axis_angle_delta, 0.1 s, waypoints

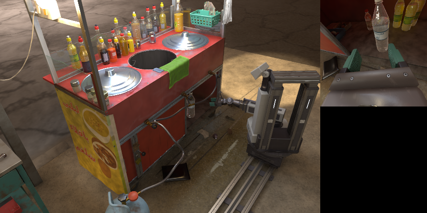R 283 550 249, 23 95 -20, 97 -24 0, 70. Base. Camera -1806 750 1680, 81 13 -58, 11 -99 -7

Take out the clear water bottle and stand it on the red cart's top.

position: 1.0 1.4 0.6; rotation: 0.99 -0.13 -0.12 0.1
base: 0.1 -0.1 0.0
